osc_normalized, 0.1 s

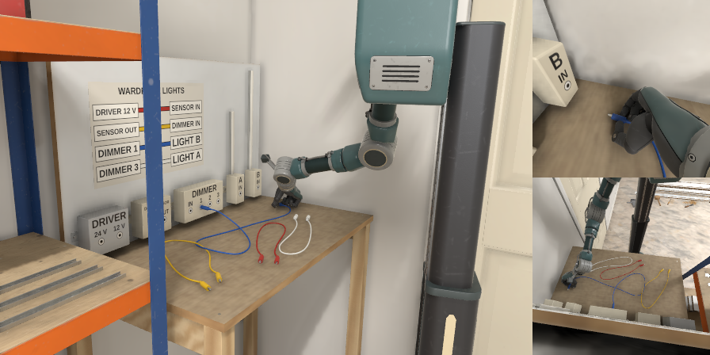R 424 -579 -4, 43 -19 -88, -40 -92 0, 2, tips 19 33 106, 18 58 108, 6 43 74, -10 40 66, -21 39 59. Base. Camera 19 924 442, 28 -94 -21, -96 -29 2

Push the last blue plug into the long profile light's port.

[0.000, 0.000, 0.000, 0.000, 0.000, 0.000, 1.00, 0.000, -0.024, 0.000, -0.005, 0.019, 0.000, 0.000, 0.000, 0.000, 0.000, 0.000, 0.000, 0.000, 0.000, 0.000, 0.000, 0.000, 0.000]
